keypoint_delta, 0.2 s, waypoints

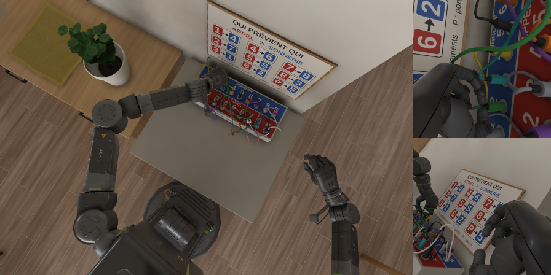R 362 853 54, -35 60 72, -26 -80 54, 10, tips 17 29 106, 18 65 108, 6 43 74, -10 41 66, -21 39 60. L 41 960 407, -15 87 48, -95 2 -32, 0, tips 16 -34 106, 22 -52 106, 6 -44 66, -10 -40 59, -21 -40 53. Base. Camera 1050, 0 99 15, 100 0 0

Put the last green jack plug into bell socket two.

R500499500501504497498497502t500500500i499500500m500500500r500500500l499500500 L498517499497500498497501498t502492497i499507498m500500498r500499498l501500500 B500500500
